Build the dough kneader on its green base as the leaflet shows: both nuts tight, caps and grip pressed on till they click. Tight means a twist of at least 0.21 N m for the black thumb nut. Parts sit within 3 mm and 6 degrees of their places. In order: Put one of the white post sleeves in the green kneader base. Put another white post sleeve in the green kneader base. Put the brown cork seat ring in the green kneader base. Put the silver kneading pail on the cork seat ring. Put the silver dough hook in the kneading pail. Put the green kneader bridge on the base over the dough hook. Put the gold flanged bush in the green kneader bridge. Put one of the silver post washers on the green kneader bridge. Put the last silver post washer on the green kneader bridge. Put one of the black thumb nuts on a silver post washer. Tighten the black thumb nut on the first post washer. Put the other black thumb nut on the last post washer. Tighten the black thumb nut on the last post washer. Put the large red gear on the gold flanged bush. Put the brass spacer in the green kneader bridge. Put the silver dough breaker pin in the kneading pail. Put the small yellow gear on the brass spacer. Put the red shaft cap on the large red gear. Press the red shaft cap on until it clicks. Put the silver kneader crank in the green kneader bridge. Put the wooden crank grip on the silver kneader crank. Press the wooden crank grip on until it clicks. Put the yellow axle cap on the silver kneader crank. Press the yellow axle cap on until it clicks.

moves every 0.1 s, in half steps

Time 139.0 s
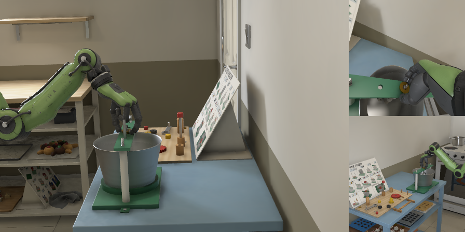C514 R464595608501600500589499455033t515523624i524571625m507571625r490542559e382590608

R501484503
R502480504r500499502
R501488503r500498504
Rr500499505
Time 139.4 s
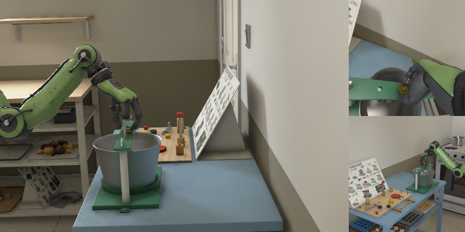C514 R464592608501600500589499455033t515522624i524571625m507571625r490541561e384589608

Rr500499504
Rr500500503
Rt500508500i499493500m500493500
Rt500504499i499497500m500498499
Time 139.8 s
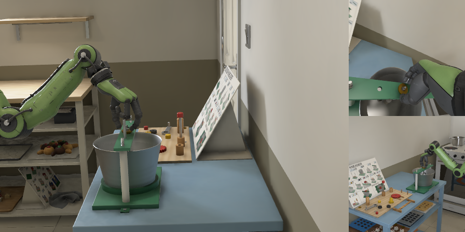C514 R464592608501600500589499455031t515524624i524569625m507570625r490541565e384589608

Rt502521494i499491498m499490497r500500499
Rt500504500i500496500m500495500r500500501
Rt500500501m500497501
Rt499495503i500499501m500498502
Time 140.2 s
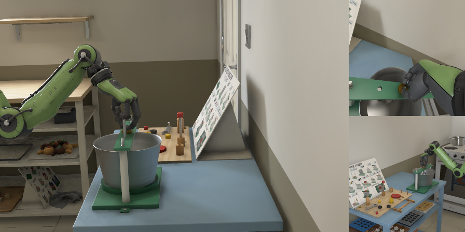C514 R464592608501600500589499455014t515534623i523563625m506563625r490541566e384589608

Rt500500501i500497500m500497500
Rt502517494i499492497m499491496r500500499
Rt500502500i500499500m500499500r500499500
Rt501512496i499496499m500495498r500500499
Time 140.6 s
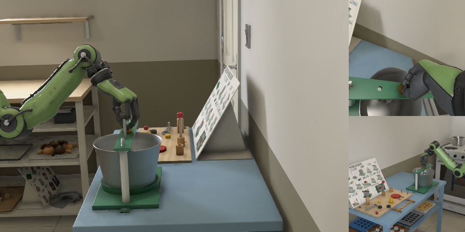C514 R464592608501600500589499455001t516541622i523557624m506557623r490540566e384589608

Rt502521491i498490497m500490496r500500497
Rt503526487i498487495m499487494
Rt502517492i499489496m499493497r500500497
R503498499500500500500t502512495i499493497m500499500r500500497
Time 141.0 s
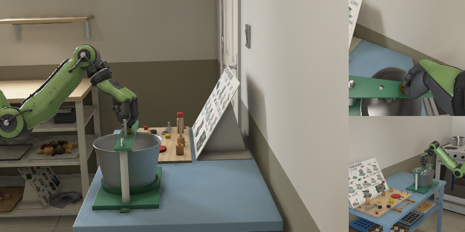C514 R463592608501600500589499455000t516547620i523555623m505548620r490540563e384589608

Rt500504499i500497499m501503502
Rt499498502i500501501m501505503r500500497
Rt499494503i500501501m500506504r500501497
Rm500505503
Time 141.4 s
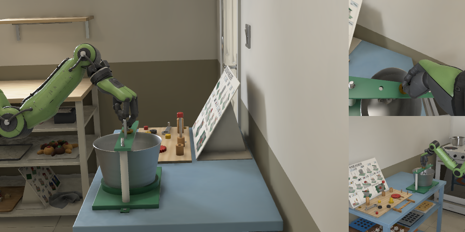C514 R464591608501600500589499455000t517546621i523555624m506550621r490541559e384588608

R502508497
R501514498t499497501m501504502r500501500
R500520500i501501501r500500501
R497524501t499498501r500500502
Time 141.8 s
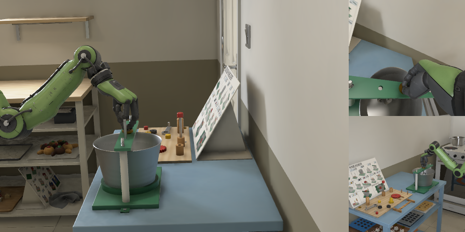C514 R464593608501600500589499455000t516541623i523556624m506554623r490542558e383589608

R497530501i500501501r500499503
R498538499t500498501m500501501r500499503
R498546499r500499503
R498556499
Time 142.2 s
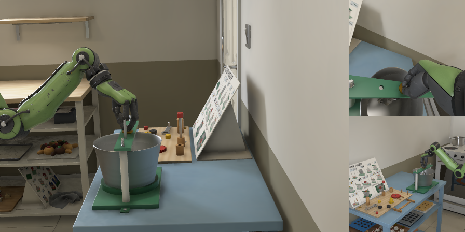C514 R464594608504600500589496455000t515540623i523555625m506554624r490541562e382590608

R498558499t500498500
R499554497r500500501
Rt500497501
Rr500500501
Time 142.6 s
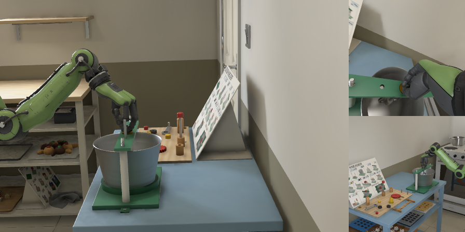C514 R463594609505600500589496455001t515540623i523557625m506555624r490540564e381591608

R499554497
R500546496
R502528497
R505510496
R504494498
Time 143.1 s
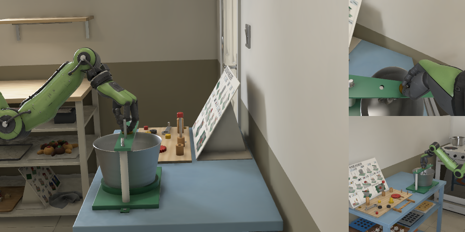C514 R464594608501600500589499455003t514538624i523557625m506556625r490540564e383590608

R501484498
Rm500501500
Rt501498500i500502500m500504500
Rt500497500i501503500r500500502
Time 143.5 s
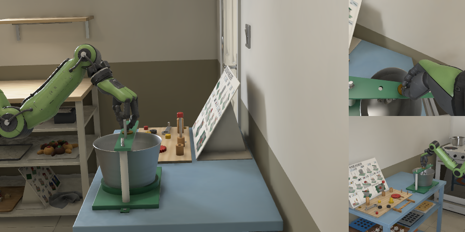C514 R464592608501600500589499455006t515536624i523558625m506558625r490540564e384588608

hold
R500500500
R500496500
R500480500
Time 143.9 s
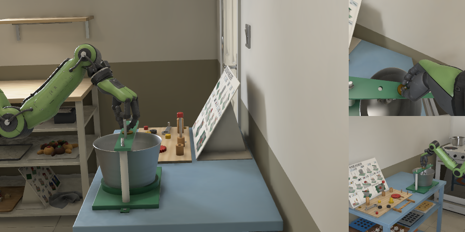C514 R464591608501600500589499455010t515534624i524560626m506559625r490540566e384588608

R500460500
R500450500
R499452502
R499470502
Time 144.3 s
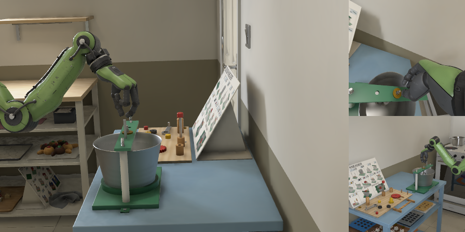C514 R464582608501600500589499455010t515534624i524560626m506560625r490540566e388584609

hold
hold
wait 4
R500502500
hold
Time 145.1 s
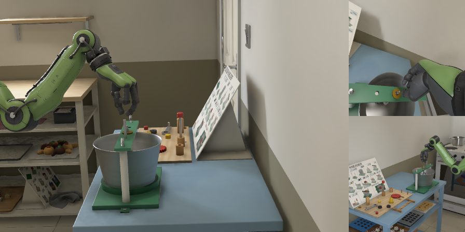C514 R464582608501600500589499455010t515534624i524560626m506560625r490540566e389583609

hold
hold
B501500503
B502500512
B504500526
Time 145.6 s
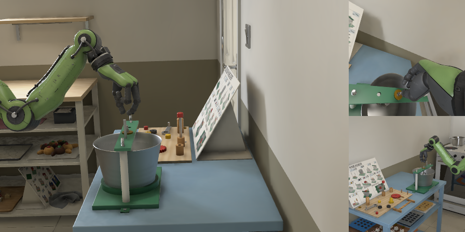C514 R465582611501600500590499457010t515534624i524560626m506560625r490540566e389583610

R502500504 B507500541
R501500506500498500500 B510500554
B512501565
R502502504 B513501573
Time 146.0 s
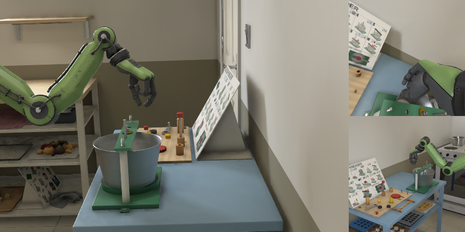C514 R477582640501600500596499473010t515534624i524560626m506560625r490540566e400583624

B513501577
B514501579
B514501579
B513501575
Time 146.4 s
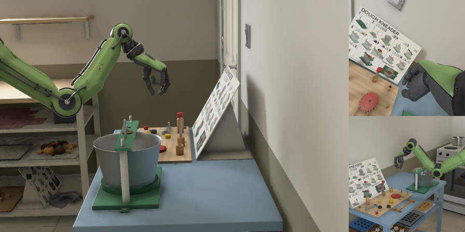C514 R484582681501600500600499495010t515534624i524560626m506560625r490540566e413583648

B512501568
B510501557
B508501545
R499498497 B506500531
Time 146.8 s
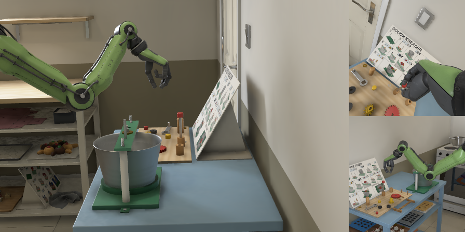C514 R484582710500600500599499510010t515534624i524560626m506560625r490540566e419583669

B504500516
R500500496
R499500497500500500500
hold
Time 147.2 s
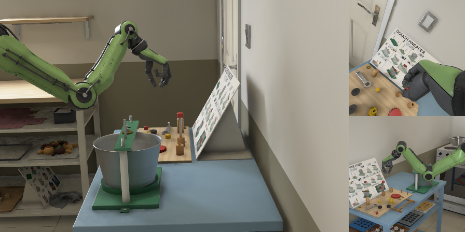C514 R484582713501600500599499512010t515534624i524560626m506560625r490540566e420583672

hold
hold
Rt500499500
Rt500493502i499508502m499496497
